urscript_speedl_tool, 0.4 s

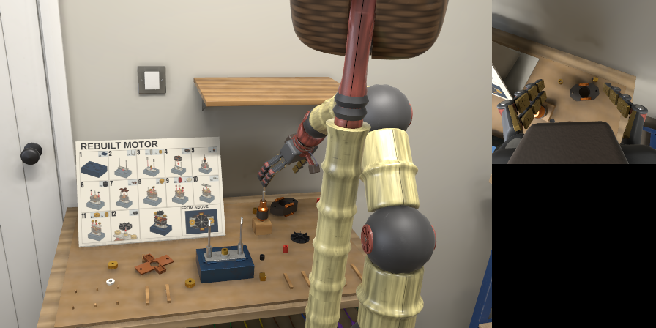R 133 608 1352, -29 81 51, 82 -7 57, 121. Base. Camera 766, 2 39 92, 100 -5 0

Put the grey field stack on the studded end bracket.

speedl(in_tool([-0.089, 0.077, 0.130, 0.20, -0.33, -0.03]), a=5)
rq_move(22)
set_base([0.000, 0.000, 0.000])
